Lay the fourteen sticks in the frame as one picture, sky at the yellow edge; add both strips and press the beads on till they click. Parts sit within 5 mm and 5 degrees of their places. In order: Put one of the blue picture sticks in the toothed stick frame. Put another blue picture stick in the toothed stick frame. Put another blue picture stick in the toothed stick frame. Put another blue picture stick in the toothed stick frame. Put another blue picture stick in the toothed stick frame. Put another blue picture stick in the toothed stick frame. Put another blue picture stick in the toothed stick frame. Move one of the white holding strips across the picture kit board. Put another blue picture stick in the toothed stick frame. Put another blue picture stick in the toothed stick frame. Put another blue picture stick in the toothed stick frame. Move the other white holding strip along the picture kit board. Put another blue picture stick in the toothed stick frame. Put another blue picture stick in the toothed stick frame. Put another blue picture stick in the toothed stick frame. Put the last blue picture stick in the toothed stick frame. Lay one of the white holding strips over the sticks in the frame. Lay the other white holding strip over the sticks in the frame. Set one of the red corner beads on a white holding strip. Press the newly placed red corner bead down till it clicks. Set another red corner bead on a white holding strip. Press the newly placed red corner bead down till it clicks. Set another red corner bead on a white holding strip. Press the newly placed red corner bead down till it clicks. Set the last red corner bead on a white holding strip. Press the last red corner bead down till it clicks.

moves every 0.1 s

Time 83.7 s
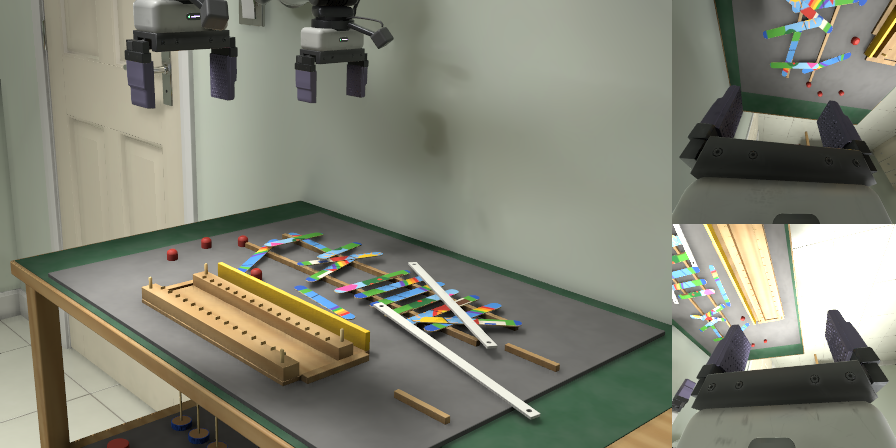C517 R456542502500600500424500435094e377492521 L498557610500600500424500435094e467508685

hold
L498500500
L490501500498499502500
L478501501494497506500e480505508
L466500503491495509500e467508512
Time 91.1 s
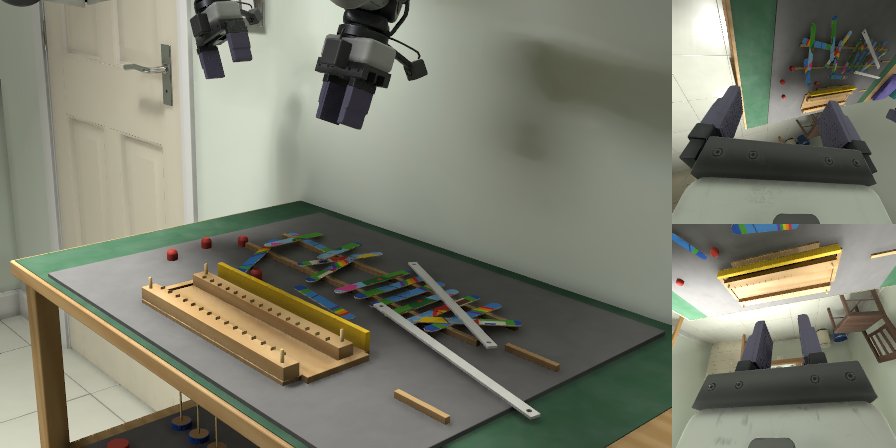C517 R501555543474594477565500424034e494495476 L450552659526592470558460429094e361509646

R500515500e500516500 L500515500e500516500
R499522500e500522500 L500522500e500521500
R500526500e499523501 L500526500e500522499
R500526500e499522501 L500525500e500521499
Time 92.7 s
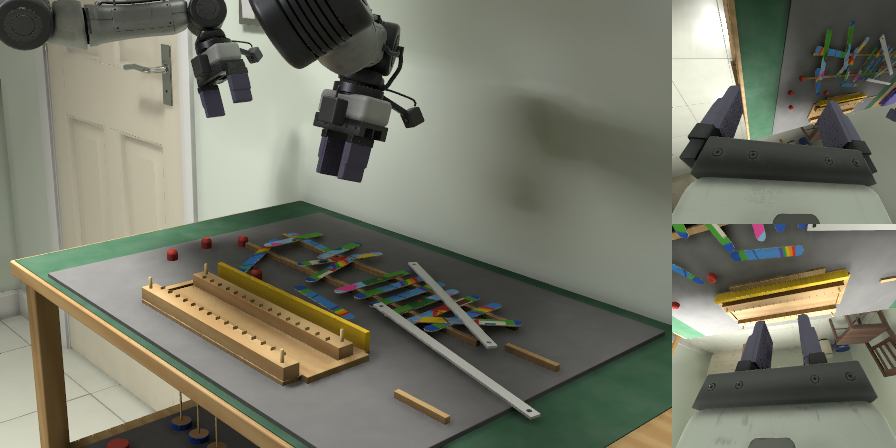C517 R501574544479596481566500424034e493512474 L450571659526592470558460429094e361528646

R503504503511500488500 L494499507
R504510506509500490500 L492498509
R506518510507501491500 L491498511
R507527516505501494500 L490498513
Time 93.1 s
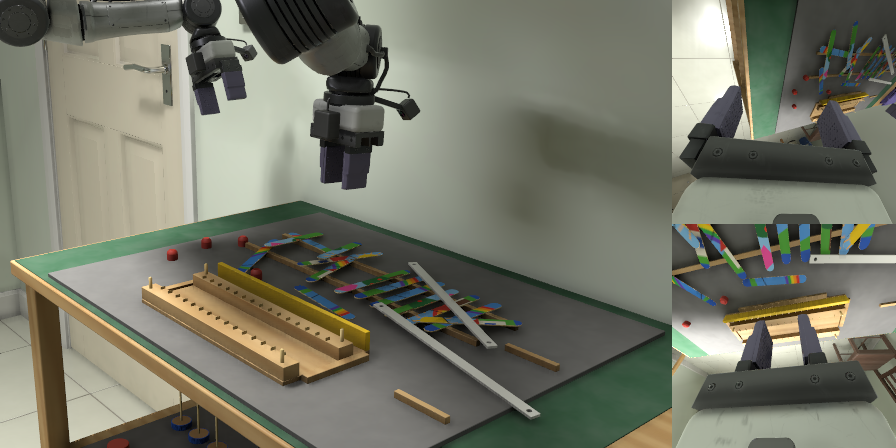C517 R503579547496600497565500424034e489512471 L447570663526592469558460429094e358526648

R508534518504501496500 L489498513
R510539521502502498500 L489497513
R509542520 L489497513
R508538518500502500500 L490498513
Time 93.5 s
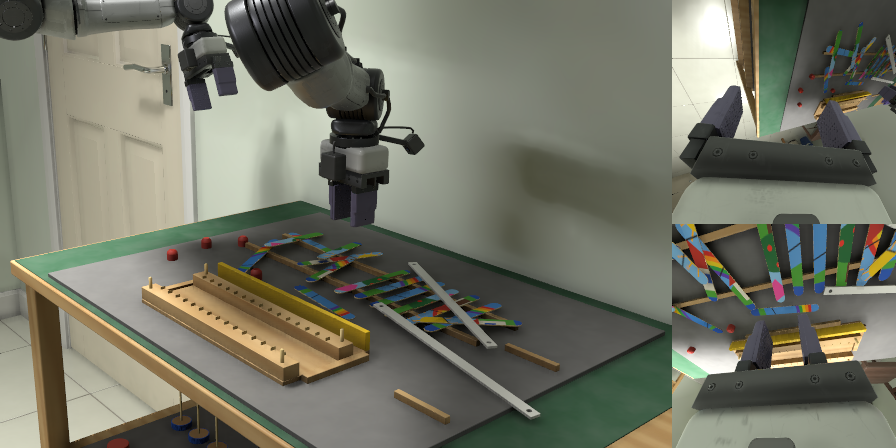C517 R507595555499600500563500423034e486521481 L442569669526592469558460429094e355523651

R506531513 L490498511
R503524506 L491499508
R501517503 L493499508
R500511501 L496499506
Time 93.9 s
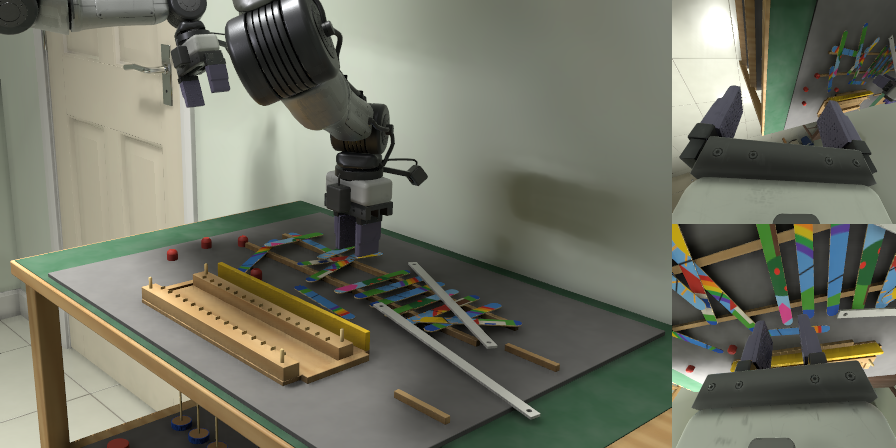C517 R508606559499600500562500422034e485525489 L438568673526592469558460429094e352521653

R500507500 L497499504
R500503499
hold
hold
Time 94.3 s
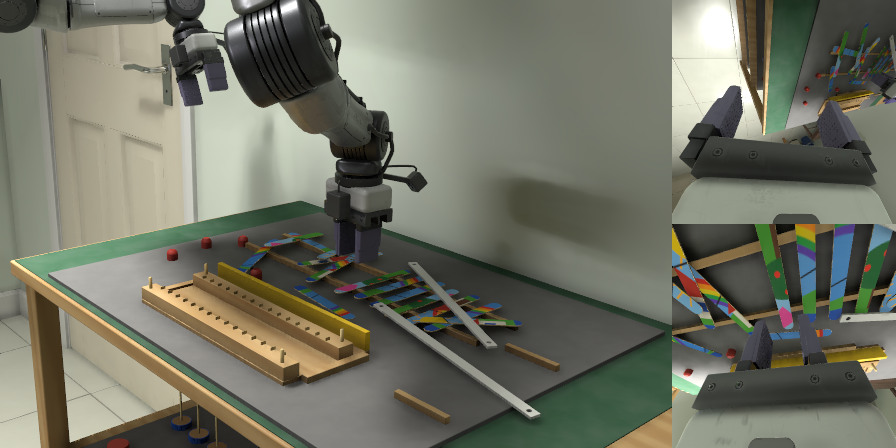C517 R508608559500600500562500422034e485526489 L437568674526592469558460429094e352520653

R505506504500500500491
R510513508500499500500
R515518513
R515520512500499500500
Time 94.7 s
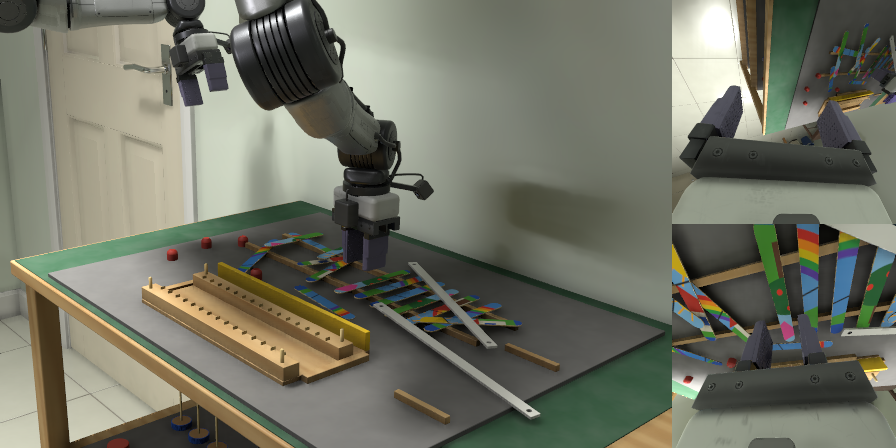C517 R512613562499600500563500422034e486528495 L437568674526592470558460429094e352520653

R511518508
R505515504
R501510501
R500506501
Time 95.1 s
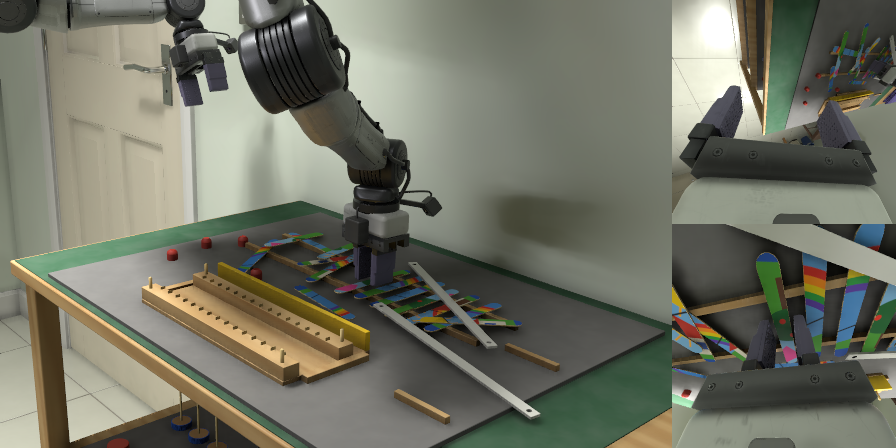C517 R515620564499600500564500423025e487530501 L437568674526592470558460429094e352520653

R500503499
hold
hold
R500500500500500500489
hold
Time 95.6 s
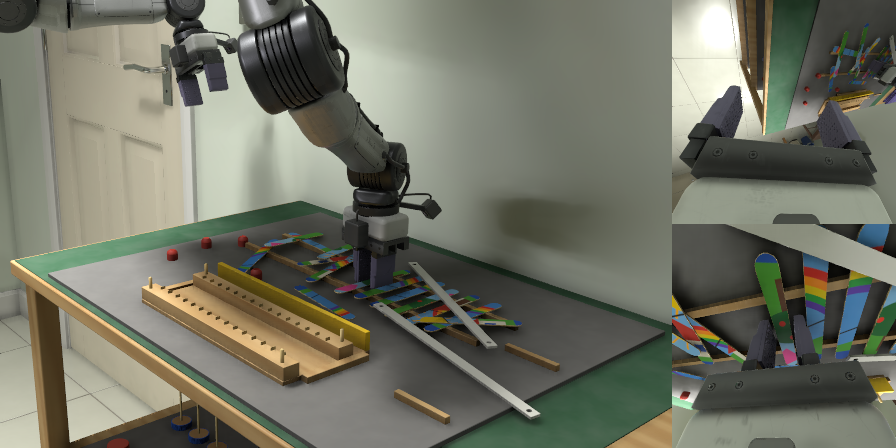C517 R515620564500600500564500423025e487530501 L437568674526592470558460429094e352520653

hold
hold
hold
hold
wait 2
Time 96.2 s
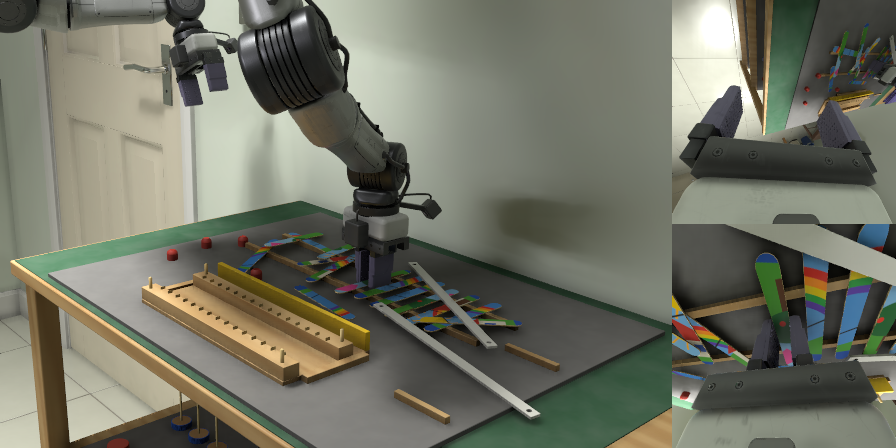C517 R515620564500600500564500423017e487530502 L437568674526592470558460429094e352520653

R500493500
R500484500
R500474499500501500500
R498468497500505500500e504491481
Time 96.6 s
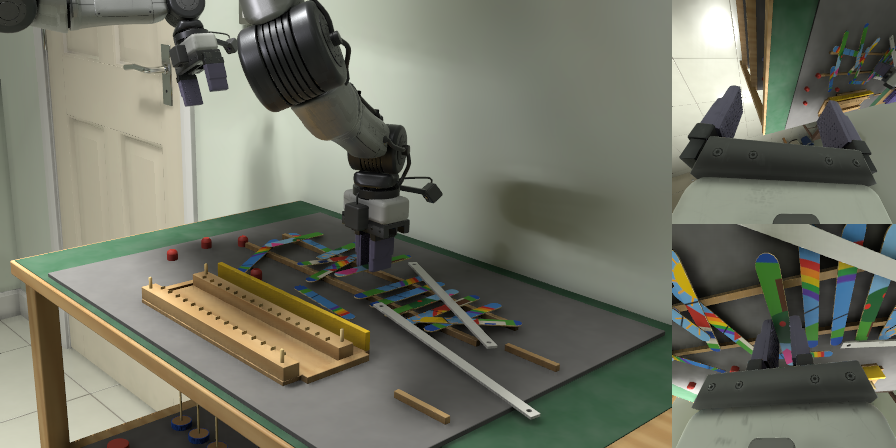C517 R515614564500600500563500422017e488528498 L437568674526592469558460429094e352520653

R495472489500515500500
R491481481500527500500
R488489475500535500500
R487494473500539500500
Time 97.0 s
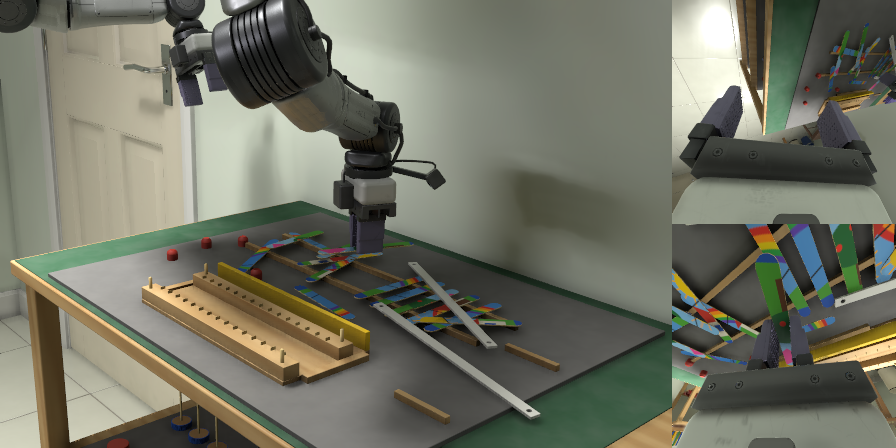C517 R511604555500600500525500403017e482526488 L437568674526592469558460429094e352520653

R487497472500540500500
R487499471500540500500
R487500471500541500500
R487500472500541500500
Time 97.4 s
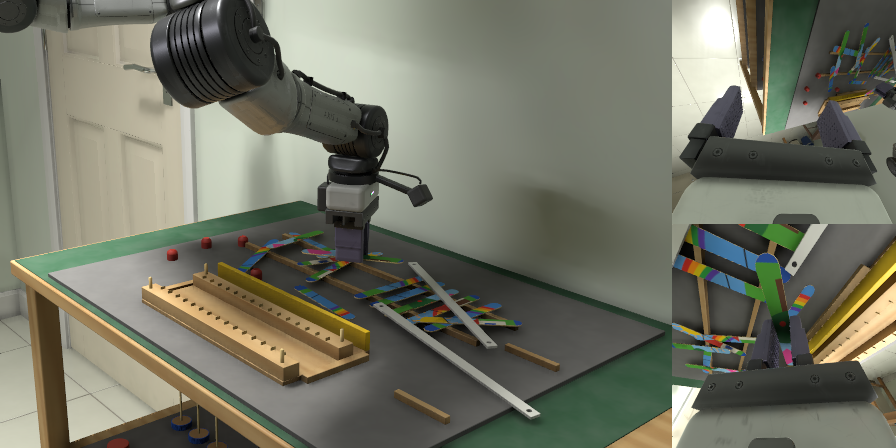C517 R506604544500600500472500404017e468525480 L437568674526592469558460429094e352520653

R487500473500540500500
R487500473500540500500e466496491
R487501472499540500500e465496492
R487501472500540500500e463496496
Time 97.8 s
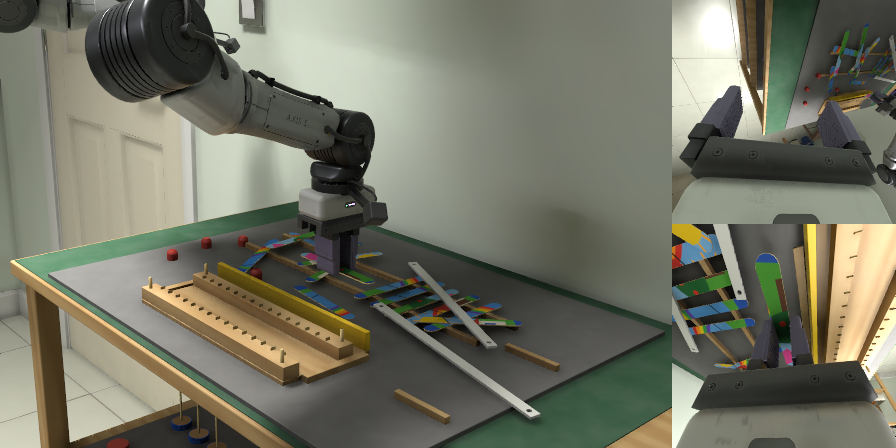C517 R500604531500600500418500443017e453523476 L437568674526592469558460429094e352520653

R487500473500540500500e462496499
R487500472500540500500e462496502
R487500472500540500500e461497506
R487500472499540500500e462497509
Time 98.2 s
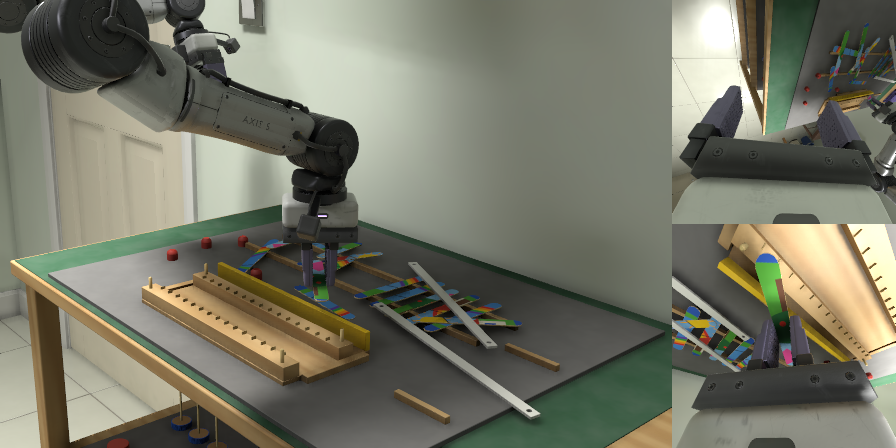C517 R494604519500600501400500500017e436522476 L437568674526592469558460429094e352521653

R487501473499540500500e464497513
R488502473500540500500e466498516
R488504473500540500500e469499518
R488506474499537500500e474500519
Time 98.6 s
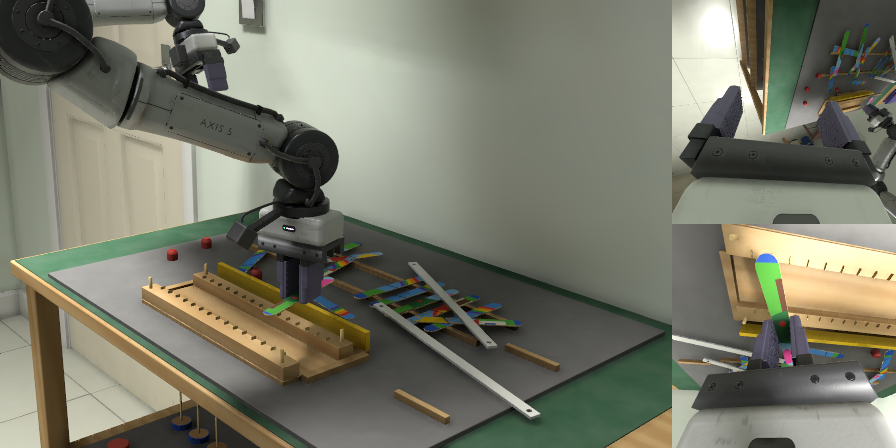C517 R489604508500600501414499551017e421521483 L437568674526592469558460429094e352520653

R490510480499529500500e483502518
R493514487500520499500
R498515493500510499500
R500513497
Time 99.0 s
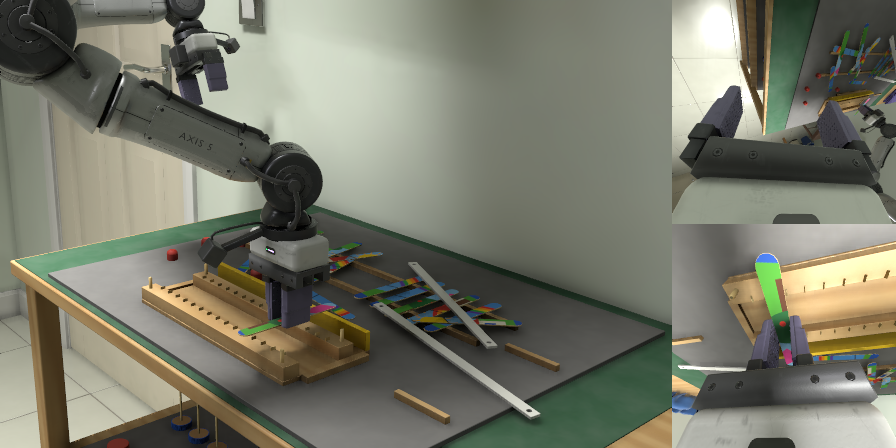C517 R486611502500600500435500576017e417522489 L437568674526592470558460429094e352520653

R501510500
R500507501
R499504501
R500502500
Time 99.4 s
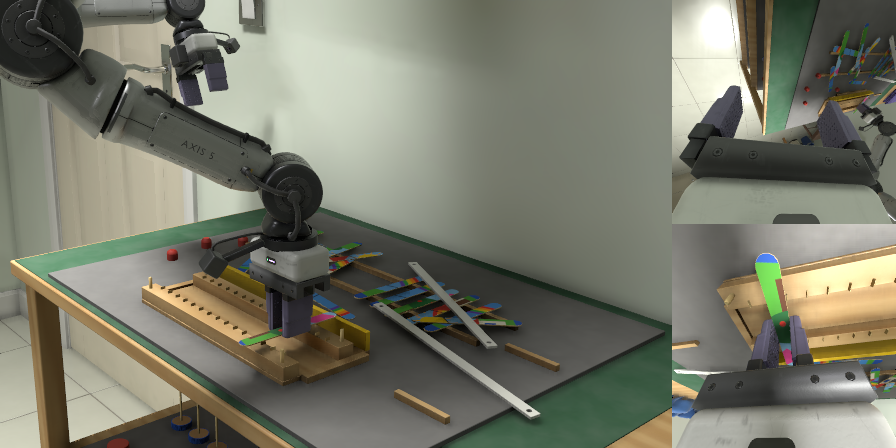C517 R486613502500600500434500575017e418523490 L437568674526592470558460429094e352520653

hold
hold
hold
R500503500
R500507499
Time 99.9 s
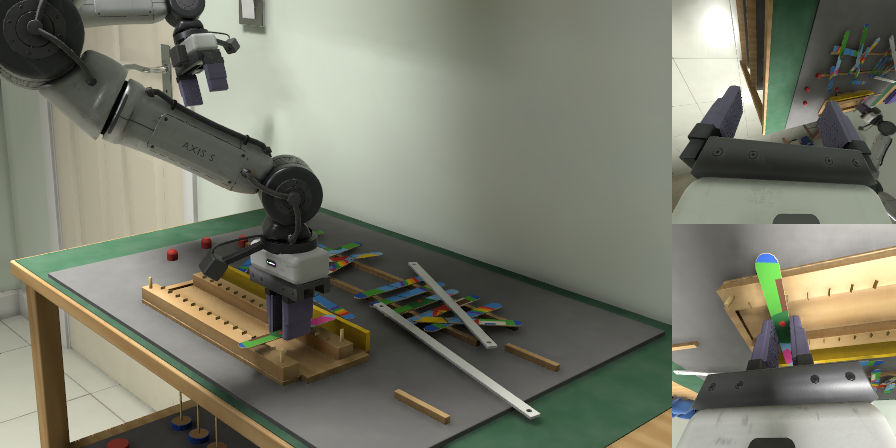C517 R486614502500600500434500575017e418524490 L437568674526592470558460429094e352520653

R500507500
R500506500
R500505500
hold
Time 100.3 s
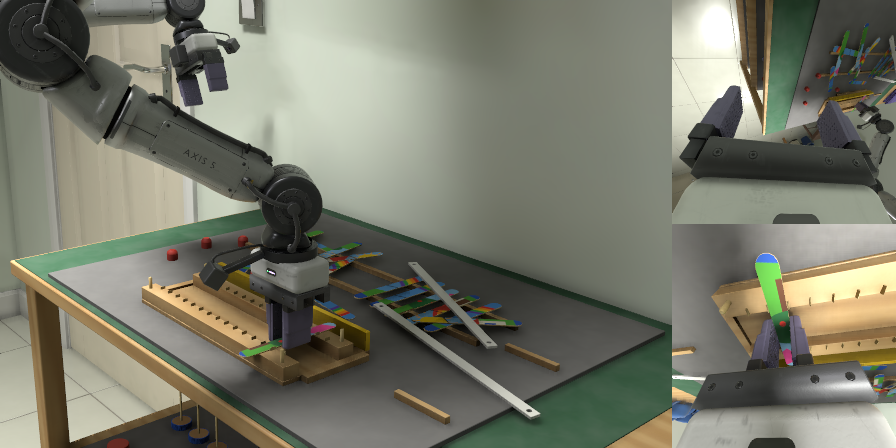C517 R486617502500600500434500575017e419524491 L437568674526592470558460429094e352520653

R500501500
hold
hold
R500501500500500500506
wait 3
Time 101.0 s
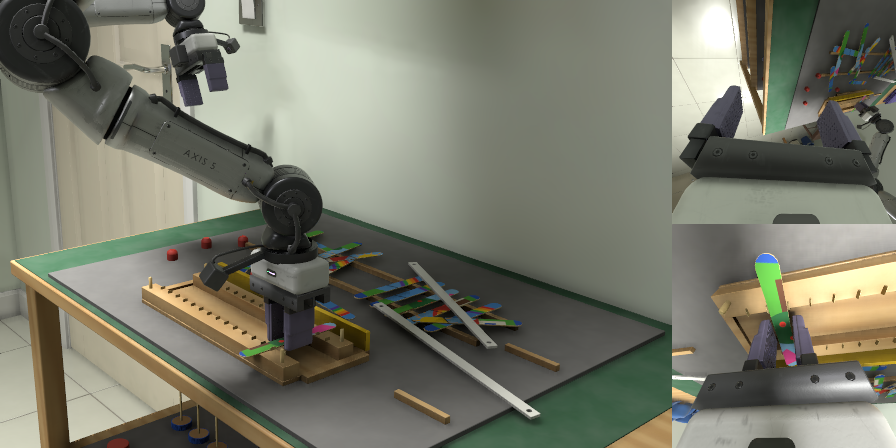C517 R486617502500600500434500575023e419525491 L437568674526592470558460429094e352520653

hold
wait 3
R500493500
R500485501e495495494
R500480507500495500500e495494491
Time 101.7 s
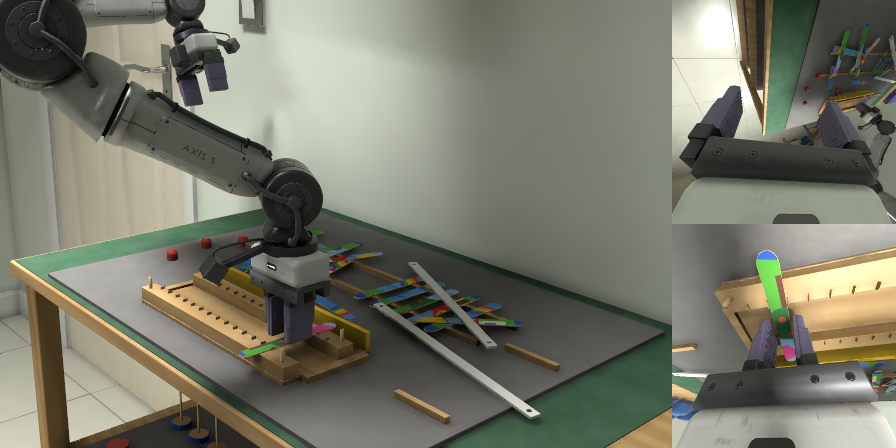C517 R486614502500600500434500575023e418524490 L437568674526592470558460429094e352520653

R501479516500487500511e498494491
R503483531500477500500e505498492
R504489542500468500500e514502492
R505494547500464500500e521506494
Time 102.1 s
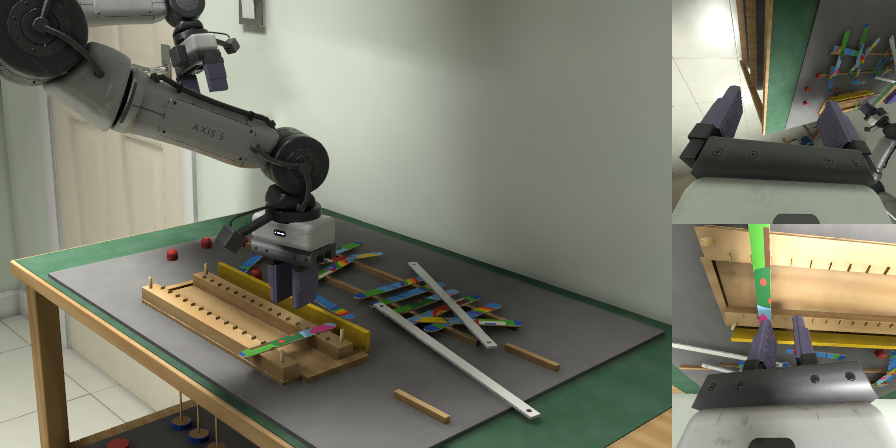C517 R487607514500600500414500551023e420523487 L437568674526592470558460429094e352520653

R505496548500462500500e526508496
R505497549500462500500e529510500
R505497550500462500500e532512503
R505498549500462501500
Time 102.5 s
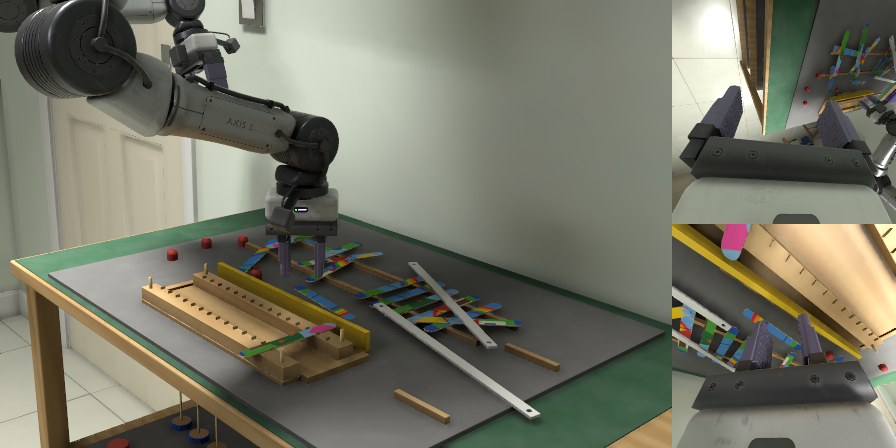C517 R489605535501600500400501496034e432527486 L437568674526592470558460429094e352520653

R504499547500463501500
R504502542501468500500
R503505534501474500500
R502509520500484500500
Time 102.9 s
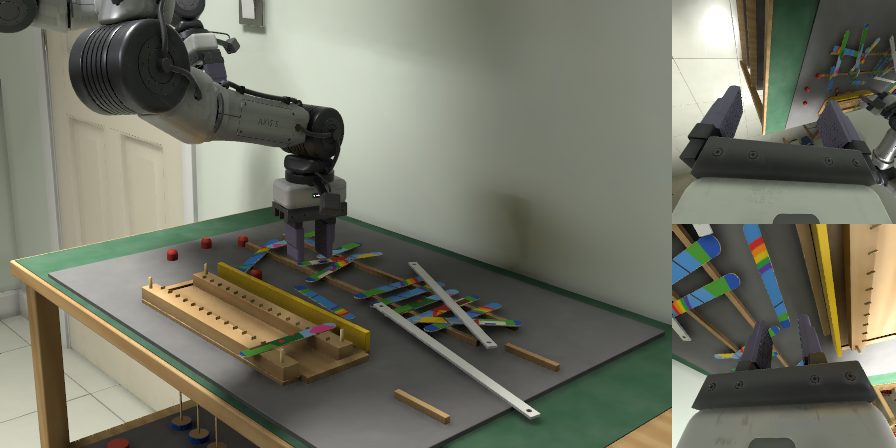C517 R491606553500600500414500449034e445532492 L437568674526592470558460429094e352520653

R501511509500493500500
R499511502
R500508500
hold
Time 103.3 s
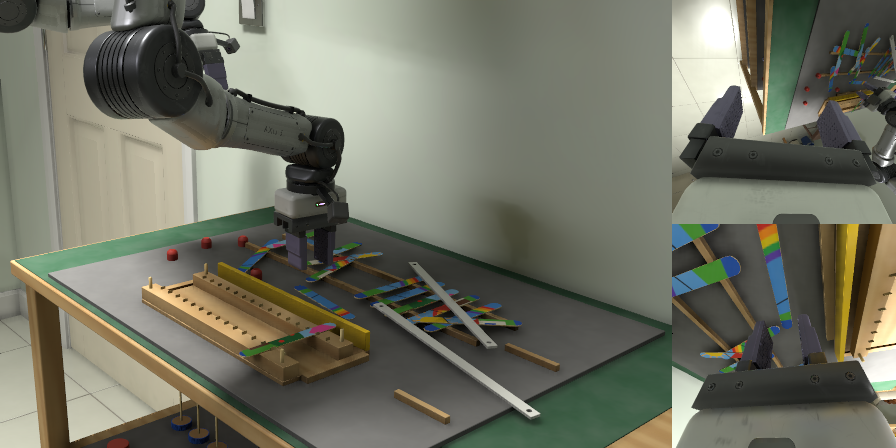C517 R491610555500600500417500444034e447533494 L437568674526592470558460429094e352520653

hold
hold
R503506495500500500491
R507512489e508499496
